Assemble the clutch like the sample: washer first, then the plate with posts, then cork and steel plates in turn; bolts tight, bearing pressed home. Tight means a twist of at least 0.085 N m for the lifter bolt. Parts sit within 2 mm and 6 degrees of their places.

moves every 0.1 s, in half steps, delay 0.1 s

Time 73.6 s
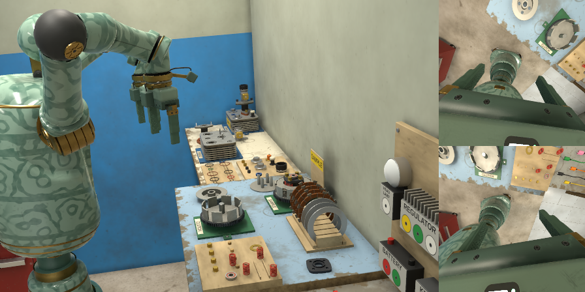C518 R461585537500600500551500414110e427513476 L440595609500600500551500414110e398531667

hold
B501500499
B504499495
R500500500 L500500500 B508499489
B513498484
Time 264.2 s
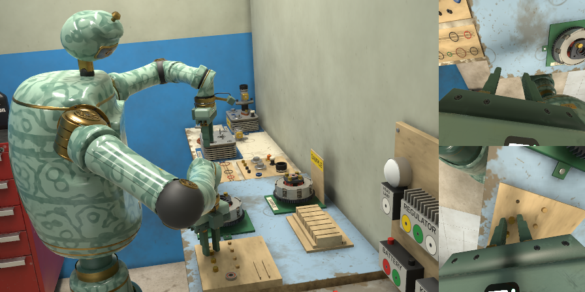C518 R483663528500600498578501562011e475594459 L483620634501600500479501402045e442566693

hold
R500490500
R500474500
R499460503500496500500
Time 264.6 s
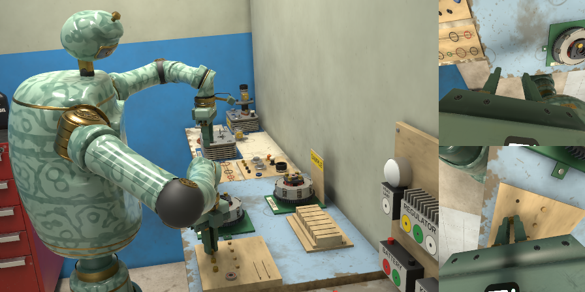C518 R484662528501600499578500562011e475594459 L483620634501600500479501402045e442566693

R499450507500488500500
R501448520498462501500
R502450541498426501500
R503456556498402501500
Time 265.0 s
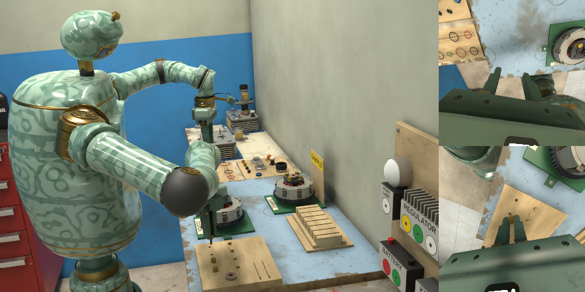C518 R484651531501600498563501577011e478589460 L483620634501600501479501402045e442566693

R503464561500396500500
R505468560500392500500
R505470560500392500500
R504474558500392500500e522512558
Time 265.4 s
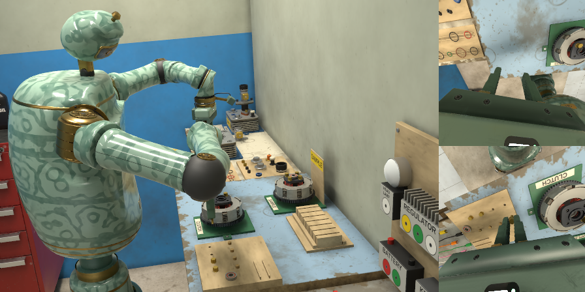C518 R485644543501600498499502600011e486587472 L483620634501600501479501402045e442566693

R504476558501392502500e517518558
R505478560501392502500
R505478560502394499500
R503482561502392499500
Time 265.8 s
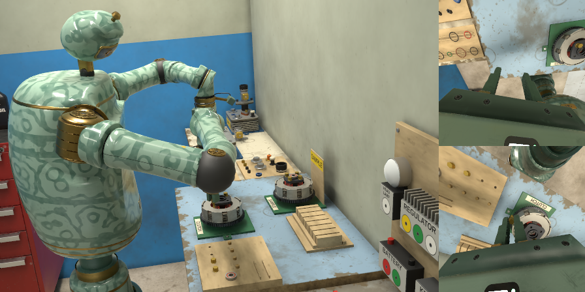C518 R487639556500600498426502567011e491589485 L483620634501600501479501402045e442566693

R504488558500394500500
R504498549500408500500e497534553
R502512535502434499500
R501520520502462499500
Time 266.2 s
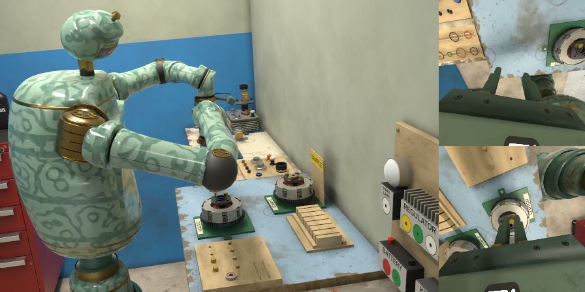C518 R488637570500600498400500490011e492594499 L483620634501600500479501402045e442566693

R501518506500484500500
R500512500
hold
hold
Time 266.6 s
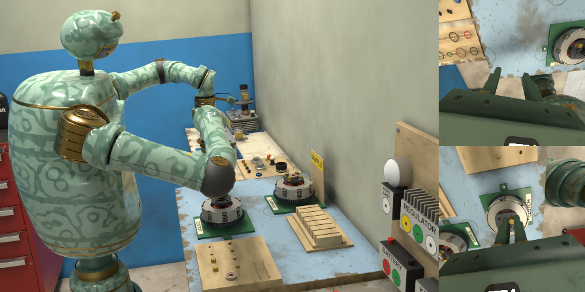C518 R489641571500600498402500478011e491599501 L483620634501600500479501402045e442566693

hold
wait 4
R499500503
R498502505
R496502506
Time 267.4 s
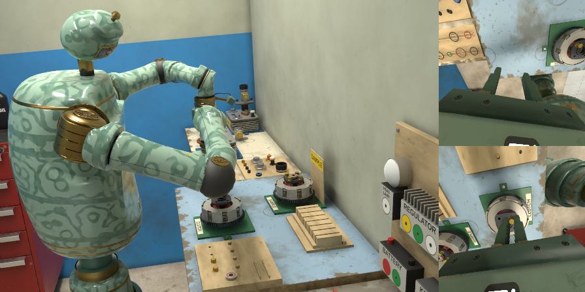C518 R489641571500600498402500479011e491599501 L483620634501600500479501402045e442566693

R497504508
R499506507
R499506503
R498508501
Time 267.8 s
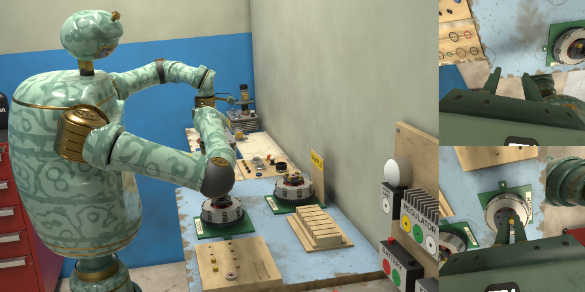C518 R488642573500600498402500479011e491600503 L483620634501600500479501402045e442566693

R499508498
R500510500
R500510500
R500510500
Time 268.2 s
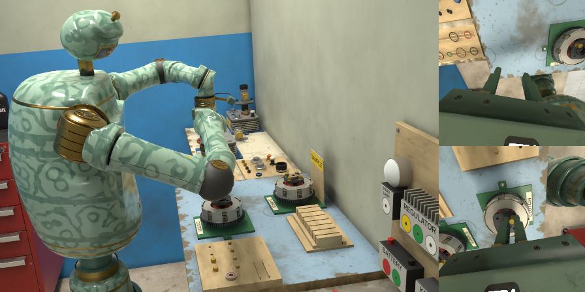C518 R488644573500600498402500479011e490601503 L483620634501600500479501402045e442566693

R500506500
R500504500
R500504500
hold
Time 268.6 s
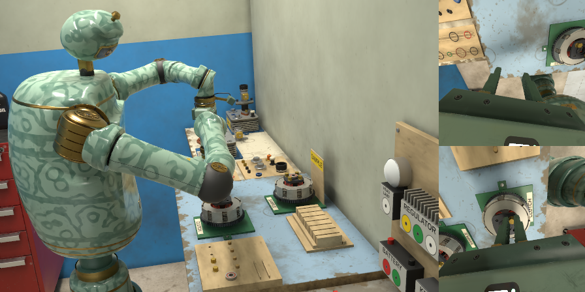C518 R488645573500600498402500479011e489603503 L483620634501600500479501402045e442566693

R500502500
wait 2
R497500499500548500500
R497498499500594500500
R497498499500608500500e512472497
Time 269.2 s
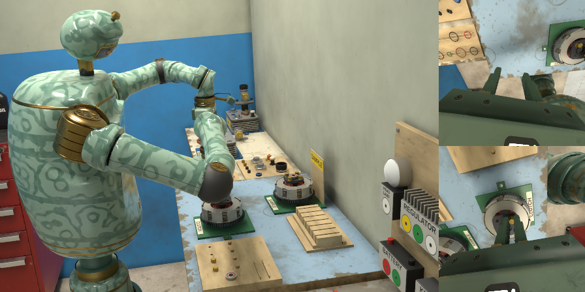C518 R488645573501600498401500483011e490602502 L483620634501600500479501402045e442566693

R497496499500610500500
R497496499500610500500
R498496501500610500500e509472500
R498498501500610500500
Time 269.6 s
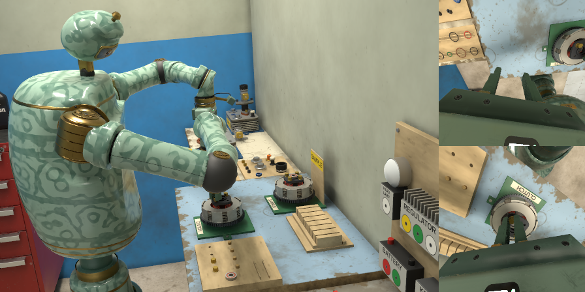C518 R488645573501600498428501569011e492595502 L483620634501600500479501402045e442566693

R498498501500612500500
R500498500500612500500
R500498500500610500500
R500500500500610500500e504476505
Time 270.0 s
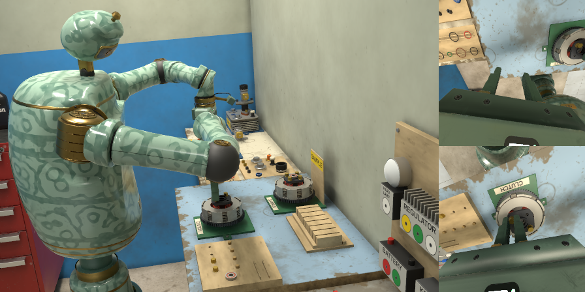C518 R488646573501600499503501600011e494589502 L483620634501600500479501402045e442566693

R500500500500610500500
R500502500500610500500
R500502500500610500500
R500502500500610500500
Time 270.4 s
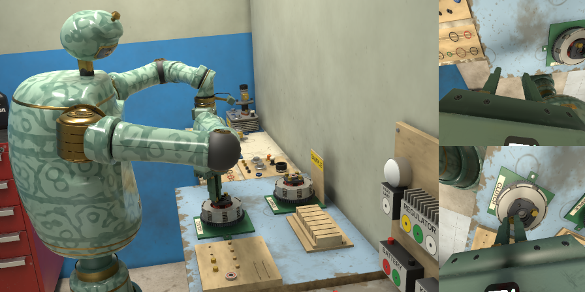C518 R488646573501600499570500572011e495583502 L483620634501600500479501402045e442566693

R499504498500610500500e502480504
R499504498500612500500
R499504498501610502500
R499504498499610503500
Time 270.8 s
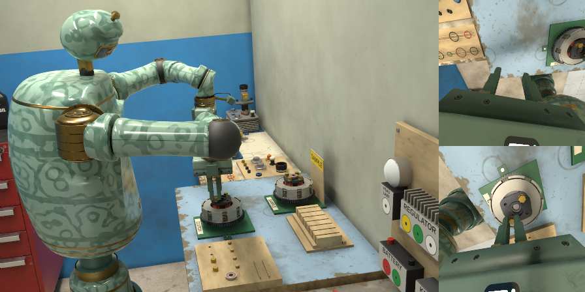C518 R488646573501600499600499496011e496577503 L483620634501600500479501402045e442566693

R499504498498610501500
R499502498500610500500
R498502496500610500500
R498500496500610500500e499476507
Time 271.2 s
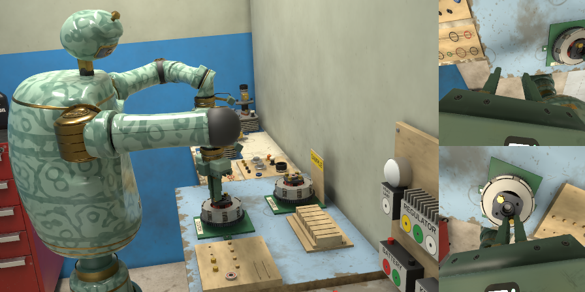C518 R489646573501600499555498417011e496570505 L483620634501600500479501402045e442566693

R498500496498604501500
R499500498498564501500
R499500498500522500500
hold
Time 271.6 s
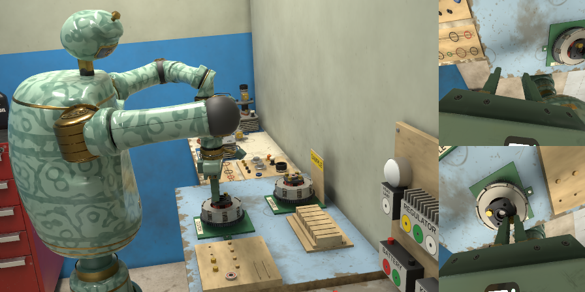C518 R489645572501600498490498401011e496565506 L483620634501600500479501402045e442566693

hold
R499498498498496501510
R499498498500486500508
R498498501500446500500
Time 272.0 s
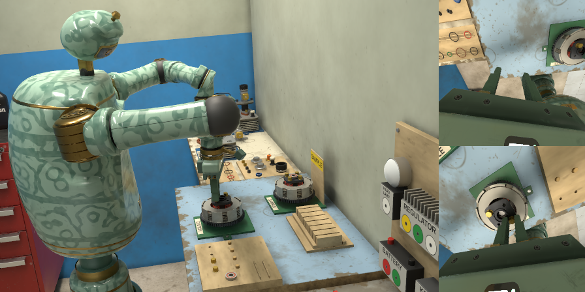C518 R489645572500600498489498401021e496565506 L483620634501600500479501402045e442566693

R498500501500406500500
R498502501500388500500
R498502501500386500500
R498500501500386500500e500536491
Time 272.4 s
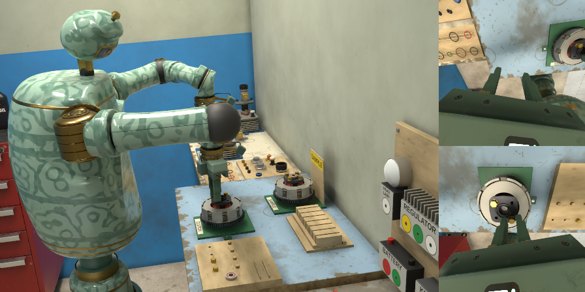C518 R489646572500600498547498412019e496569505 L483620634501600500479501402045e442566693

R498500501500386500500
R500500500500386500500
R500500500502384499500
R497498499502384499500
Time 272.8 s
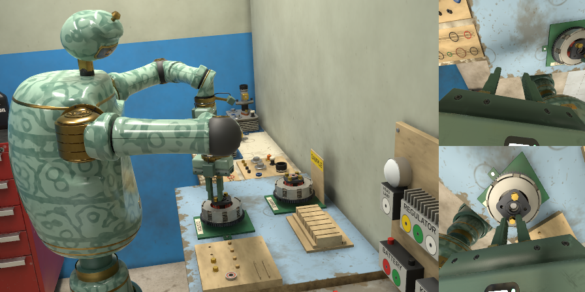C518 R488646573500600498598499478019e496576504 L483620634501600500479501402045e442566693

R499498498500386500500
R500498500499386498500e496532497
R500498500499386498500
R499498498500384500500
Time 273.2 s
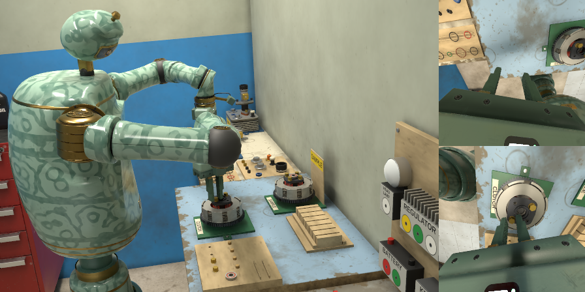C518 R488646573500600498586501552019e495583502 L483620634501600500479501402045e442566693

R499498498500386500500
R500498500500386500500
R500498500500386500500e492534497
R500498500502384499500
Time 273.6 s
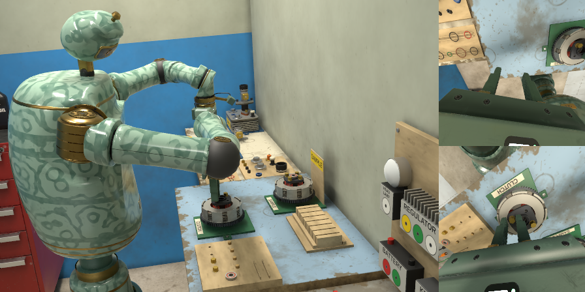C518 R488645573500600498504502600019e494588502 L483620634501600500479501402045e442566693

R500500500502386499500
R500500500500384500500
R500500500500384500500e488532503
R498500501500386500500
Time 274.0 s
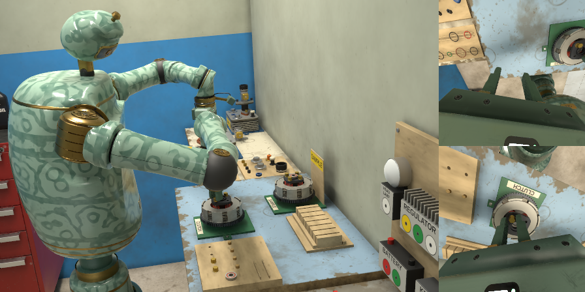C518 R488645573501600499434501575019e492595502 L483620634501600500479501402045e442566693

R497500499500386500500
R499502498500386500500e487534504
R500502500502394499500
R498500501502434499500
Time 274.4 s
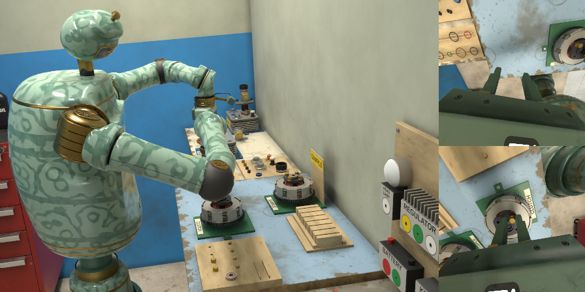C518 R488645573500600498401500487019e490602503 L483620634501600500479501402045e442566693

R498498501499476498488
R500500500499498498500
R500500500500514500500
R500500500500554500500
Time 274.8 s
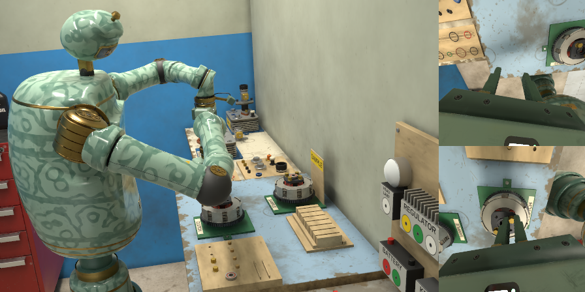C518 R488645573501600498409500458011e489605503 L483620634501600500479501402045e442566693

R500498500500594500500
R500498500500612500500e512472497
R500498500500614500500
R500496500500614500500
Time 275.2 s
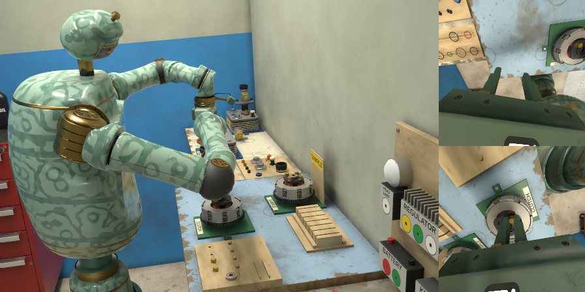C518 R488645573501600498401501517011e491600502 L483620634501600500479501402045e442566693

R499496498500616500500
R499498498500616500500e508472498
R497498499500614500500
R498498501500614500500
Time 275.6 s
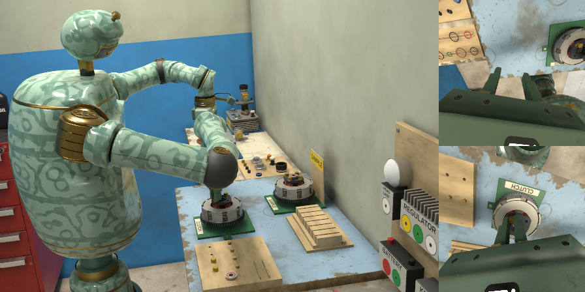C518 R488645573501600498450502587011e493593502 L483620634501600500479501402045e442566693

R498498501500616500500
R497500499500616500500
R497500499500614500500e505476502
R497500499499614503500
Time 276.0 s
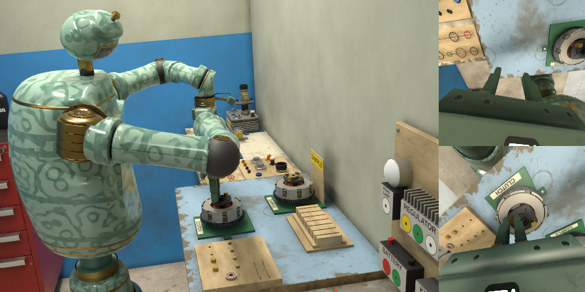C518 R488645573501600499534501594011e495586502 L483620634501600500479501402045e442566693

R497502499499614503500
R497502499500616500500
R497502499500616500500
R497502499498614501500e503478505
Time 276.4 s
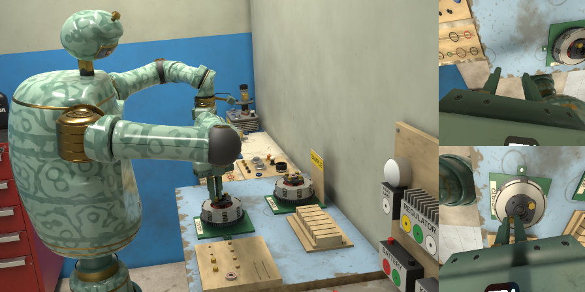C518 R488645573501600499594499534011e496580503 L483620634501600500479501402045e442566693

R497502499498614501500
R497502499500614500500
R497502499500614500500
R499502498501614502500
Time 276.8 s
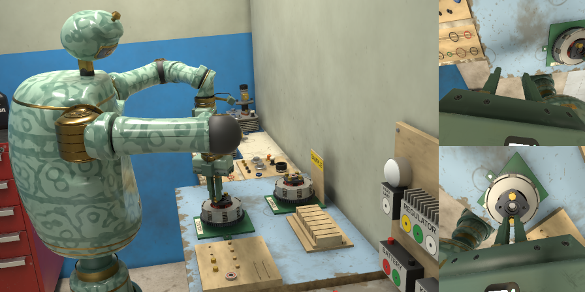C518 R488645573501600498587498450011e496574504 L483620634501600500479501402045e442566693

R499500498499614503500
R499500498498616501500
R499500498500606500500
R499498498500566500500
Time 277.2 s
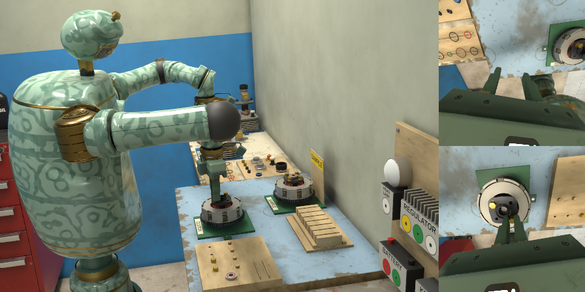C518 R489645573500600498518498402011e496567506 L483620634501600500479501402045e442566693

R499498498500524500500
hold
hold
R499498498500496500510
